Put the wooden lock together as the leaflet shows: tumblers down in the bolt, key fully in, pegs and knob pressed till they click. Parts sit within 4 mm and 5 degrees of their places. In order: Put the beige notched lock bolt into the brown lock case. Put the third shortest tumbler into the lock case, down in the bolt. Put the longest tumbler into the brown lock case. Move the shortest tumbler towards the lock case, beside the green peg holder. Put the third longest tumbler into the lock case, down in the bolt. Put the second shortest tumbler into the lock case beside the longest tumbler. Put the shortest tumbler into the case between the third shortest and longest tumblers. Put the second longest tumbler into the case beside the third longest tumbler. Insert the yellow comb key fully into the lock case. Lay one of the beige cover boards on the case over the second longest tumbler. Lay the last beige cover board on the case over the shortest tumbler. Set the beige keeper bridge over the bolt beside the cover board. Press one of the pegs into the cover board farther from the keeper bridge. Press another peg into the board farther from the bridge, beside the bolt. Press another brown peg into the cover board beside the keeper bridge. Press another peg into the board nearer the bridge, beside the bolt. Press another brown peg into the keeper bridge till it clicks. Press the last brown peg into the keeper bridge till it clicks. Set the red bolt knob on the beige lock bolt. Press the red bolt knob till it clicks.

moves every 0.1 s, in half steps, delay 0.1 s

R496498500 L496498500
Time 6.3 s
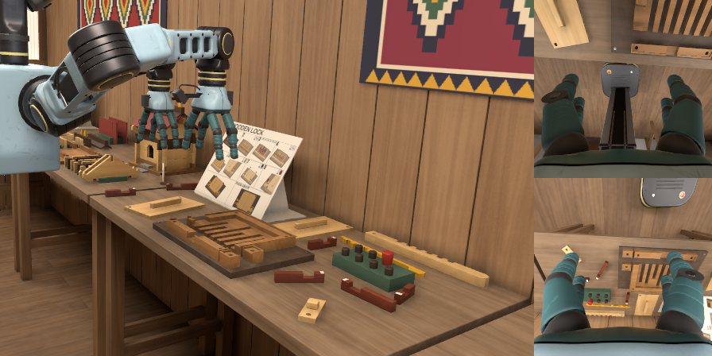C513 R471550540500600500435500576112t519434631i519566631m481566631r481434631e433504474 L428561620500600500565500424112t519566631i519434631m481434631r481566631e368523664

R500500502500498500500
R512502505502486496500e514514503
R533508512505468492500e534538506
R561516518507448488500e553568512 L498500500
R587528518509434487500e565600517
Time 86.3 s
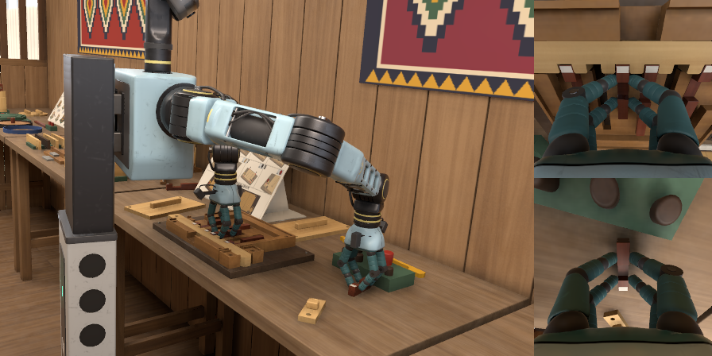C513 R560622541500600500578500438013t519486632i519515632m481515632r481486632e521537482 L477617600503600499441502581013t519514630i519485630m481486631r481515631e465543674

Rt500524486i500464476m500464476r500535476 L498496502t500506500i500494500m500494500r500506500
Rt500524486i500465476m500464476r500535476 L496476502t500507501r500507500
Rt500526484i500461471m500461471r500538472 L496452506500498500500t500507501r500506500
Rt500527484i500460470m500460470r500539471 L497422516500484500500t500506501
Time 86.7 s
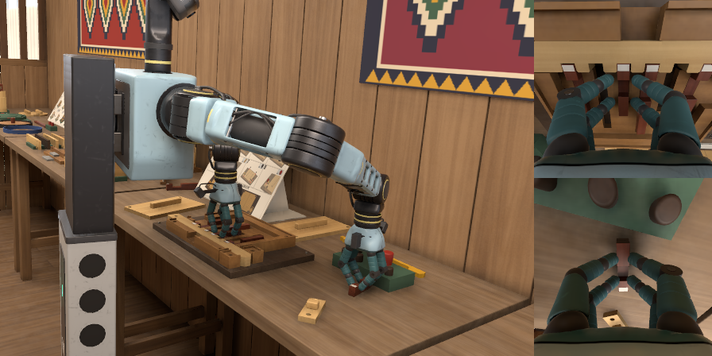C513 R561622541500600500578500438009t519488629i519513630m481513631r481488630e521537482 L477615600502600499441502581024t519520630i519480631m481480631r481520631e465543674

R496494502i500460469m500460469 L500402532500466500500t500501500r500501500
R496474502 L499400564500444500500t500498500r500499500
R492450503 L499414596500428502500r500498500
R475430518500502500500 L499438620500416502500
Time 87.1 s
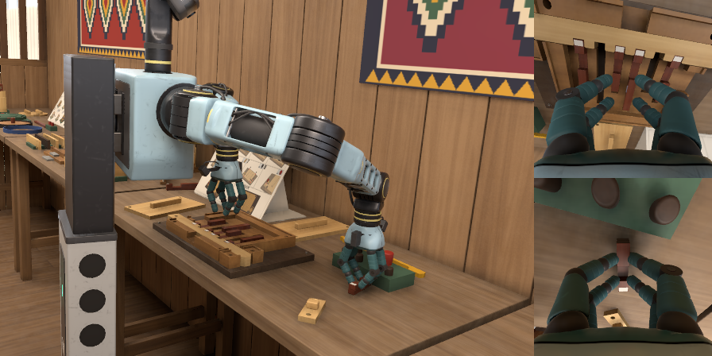C513 R560620541500600500578500438009t519488629i519513630m481513630r481488630e521536482 L478600607503600499426503567027t519522631i519479631m481479631r481522631e461536679

R451424537500504500500e498474494 L500460634502408502500
R421432562500506500500 L500478638502402502500
R396446583500508500500 L500490640502400504500
R379464596500510500500 L500498640500400502500
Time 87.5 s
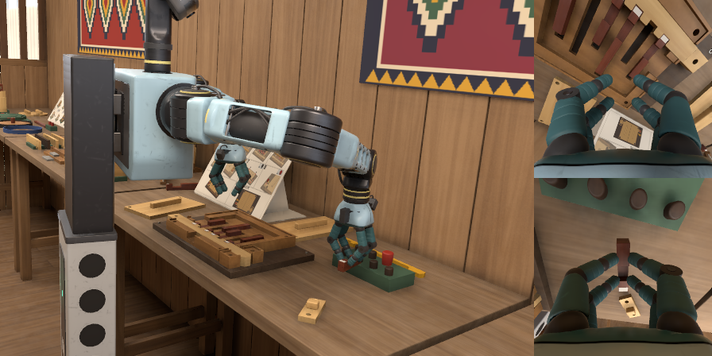C513 R552608547501600500577500436009t519488629i519513630m481513630r481488630e520533480 L478593628502600500403502522026t519521631i519479631m481479631r481521631e441532692

R370480603500510502500 L500502642500400502500
R366490605500510502500 L502504644502402502500
R362496604500512502500e547502596 L501504648502406502500
R362498604500512502500e548498612 L502504644502416502500
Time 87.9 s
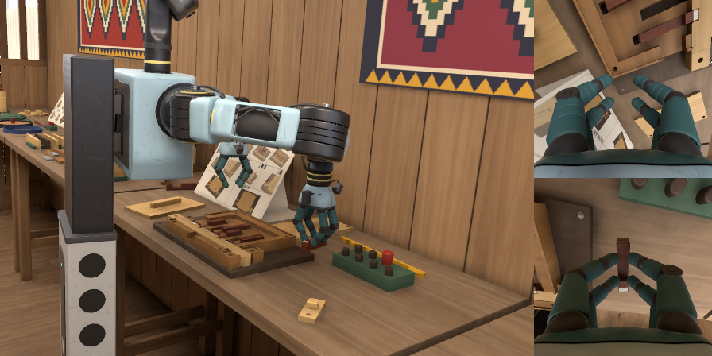C513 R532605564501600500573499432009t519488629i519513630m481513630r481488630e525532488 L479594651500600500405500468026t519521631i519479631m481479631r481521631e420532697

R362500604502512502500 L500504634502428500500
R362500604502512502500 L498502608502448500500
R362500604502512502500 L498502578502466500500
R362500604502512502500 L497500544502482500500
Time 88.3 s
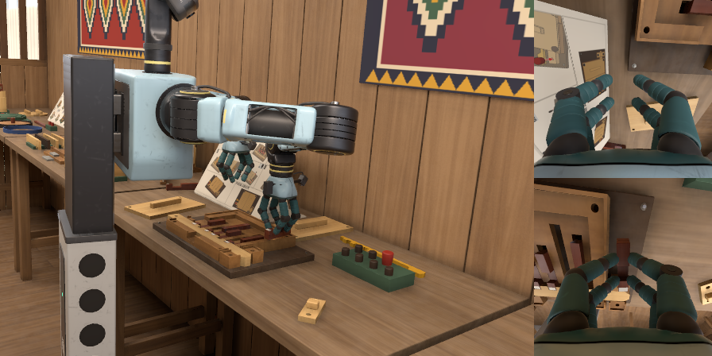C513 R510605581501600499568499427009t519488629i519513630m481513630r481488630e532532508 L479594671500600499424499435026t519521631i519479631m481479631r481521631e408533697

R362500604502512502500 L499500520
R362500604502512502500
R364502604502510500500
R371504599502508500500
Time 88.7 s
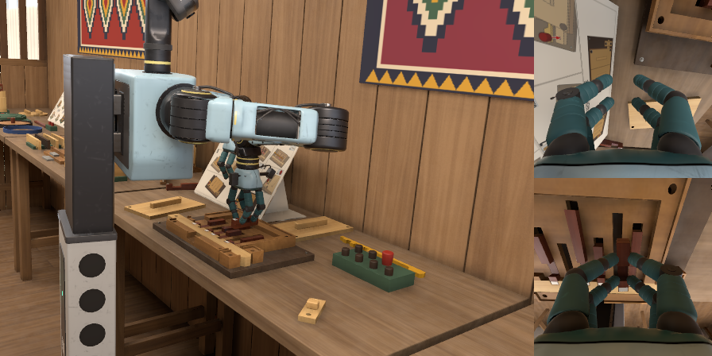C513 R488605599501600499563499422009t519488629i519513630m481513630r481488630e532536534 L479594676500600500428500431026t519521631i519479631m481479631r481521631e406533696

R383504588504506502500
R407508567504506502500
R434510547t500526485m500460468r500539470
R460512527
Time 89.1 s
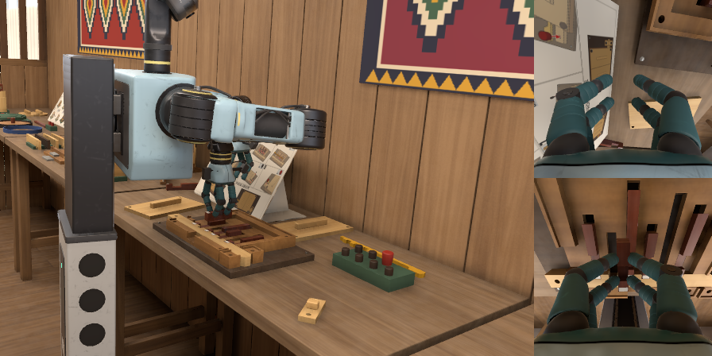C513 R471606613501600499560499420009t519488629i519513630m481513630r481488630e523539556 L479595676500600500428500431026t519521631i519479631m481479631r481521631e406533696

R479512513
R492510503
hold
hold
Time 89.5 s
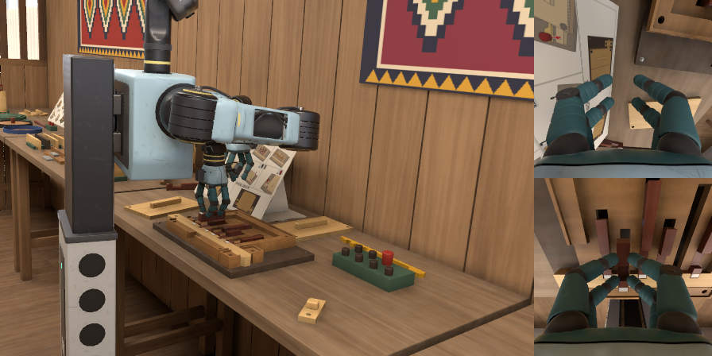C513 R467608615500600500560500420009t519488629i519513630m481513630r481488630e520541561 L479594676500600500428500431026t519521631i519479631m481479631r481521631e406533696

hold
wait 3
R500498496 L500498494
hold
hold
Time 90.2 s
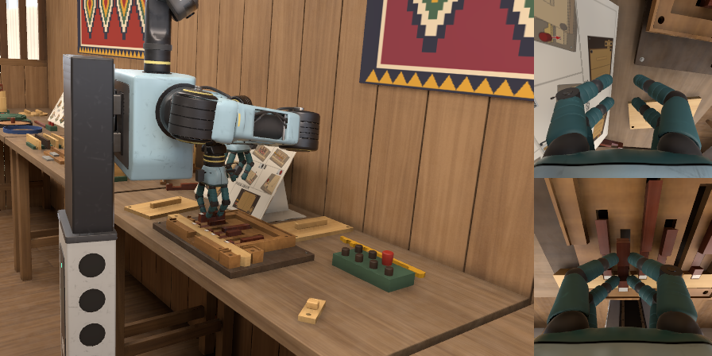C513 R467608615500600500560500420009t519488629i519513630m481513630r481488630e520541561 L479594675500600500428500431026t519521631i519479631m481479631r481521631e406533696

R498500496
Rt500525486i500459468
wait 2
R502506494508500507500
R505512492513498513500
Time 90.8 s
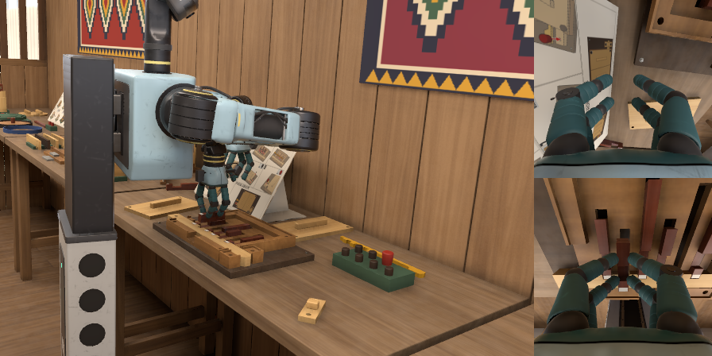C513 R467608615500600500560500420009t519488629i519513630m481513630r481488630e520541561 L479594675500600500428500431026t519521631i519479631m481479631r481521631e406533696

R505516492513498513500
R502516494
R502512494502500502500
R502508494498500498500
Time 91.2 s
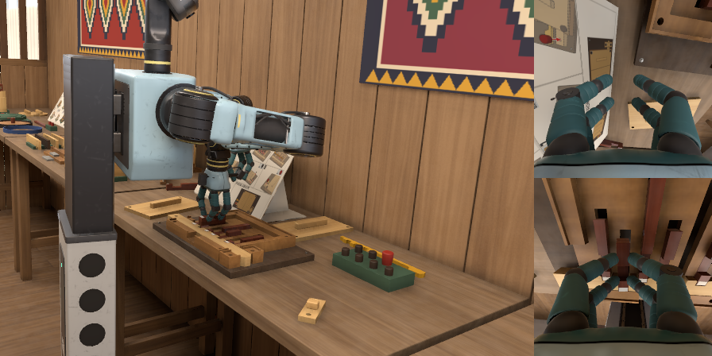C513 R468611614494600506560509421009t519488629i519513630m481513630r481488630e523543556 L479594675500600500428500431026t519521631i519479631m481479631r481521631e406533696

R500510496494500496500
R496514500492500493500
R496516502
R498514500
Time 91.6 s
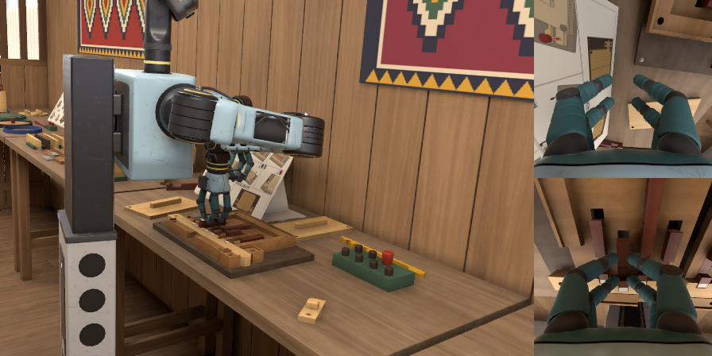C513 R468613614496600504560506420009t519488629i519513630m481513630r481488630e522544557 L479594675500600500428500431026t519521631i519479631m481479631r481521631e406533696

R500508496498500498500
R500504494496500498500
R498506496492500493500
R494510498491500491500
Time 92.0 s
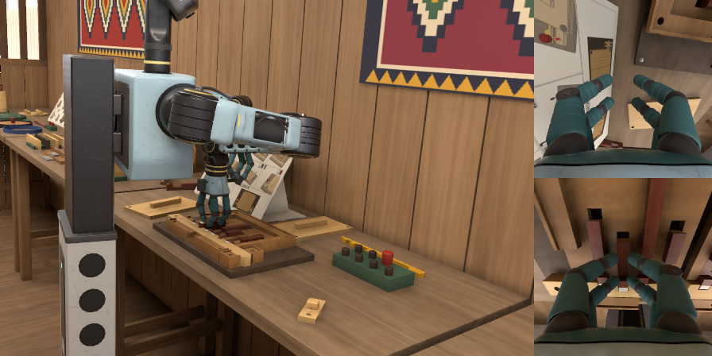C513 R468614614497600502560503420009t519488629i519513630m481513630r481488630e521544559 L479594675500600500428500431026t519521631i519479631m481479631r481521631e406533696

R492510497
R492508497
hold
hold
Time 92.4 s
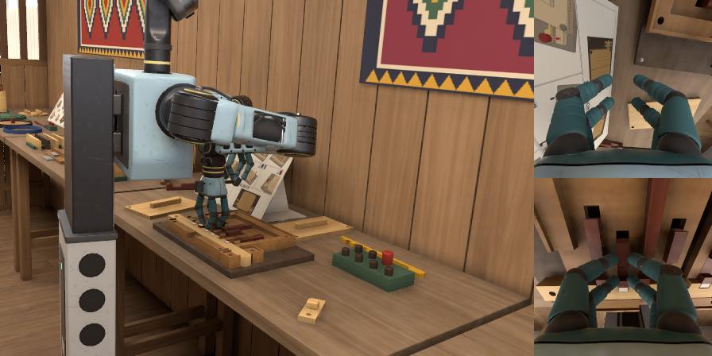C513 R467616614501600497560497420009t519488629i519513630m481513630r481488630e519544562 L479595675500600500428500431026t519521631i519479631m481479631r481521631e406533696

R498500498500500500500
hold
hold
Rt500513494i500476487m500476487r500523488 L483504515500492500500t500502500i500499500m500498500r500502500
R500502498t500499500i500499500m500501500r500501500 L463512533500484500500
